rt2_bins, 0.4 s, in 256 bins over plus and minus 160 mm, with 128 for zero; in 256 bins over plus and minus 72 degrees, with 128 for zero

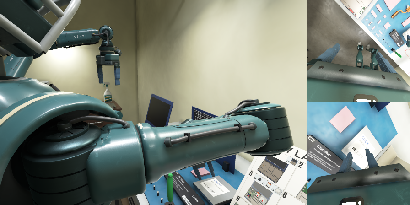R 550 -204 77, 35 -21 -91, 47 -80 36, 40. L 472 250 406, 0 0 -100, 0 -100 0, 110. Base. Camera -43 -437 490, 76 62 -21, 63 -78 -1

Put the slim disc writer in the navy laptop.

0 129 104 125 108 132 164 163 128 128 128 128 128 128 0 128 128 128
